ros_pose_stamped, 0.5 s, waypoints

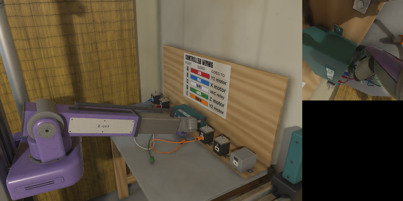R 729 298 46, 16 99 4, -3 4 -100, 0, tips 14 37 121, 16 65 123, 7 33 70, -8 28 65, -17 31 57. Base. Camera 195 -793 716, 28 88 -39, 95 -32 -4
pose: {position: {x: 0.7289, y: 0.2975, z: 0.0457}, orientation: {x: -0.691, y: 0.069, z: -0.046, w: 0.718}}
gripper: {position: 0.0000}
thumb: {thumb_x: 0.0139, thumb_y: 0.0373, thumb_z: 0.1210}
index: {index_x: 0.0159, index_y: 0.0647, index_z: 0.1226}
middle: {middle_x: 0.0071, middle_y: 0.0326, middle_z: 0.0697}
ring: {ring_x: -0.0076, ring_y: 0.0280, ring_z: 0.0648}
little: {little_x: -0.0172, little_y: 0.0313, little_z: 0.0566}
base: {forward: 0.0000, left: 0.0000, turn_left: 0.000}

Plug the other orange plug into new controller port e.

pose: {position: {x: 0.7289, y: 0.2978, z: 0.0456}, orientation: {x: -0.690, y: 0.069, z: -0.046, w: 0.719}}
gripper: {position: 0.0106}
thumb: {thumb_x: 0.0149, thumb_y: 0.0268, thumb_z: 0.1220}
index: {index_x: 0.0150, index_y: 0.0697, index_z: 0.1228}
middle: {middle_x: 0.0065, middle_y: 0.0343, middle_z: 0.0812}
ring: {ring_x: -0.0085, ring_y: 0.0298, ring_z: 0.0720}
little: {little_x: -0.0174, little_y: 0.0317, little_z: 0.0663}
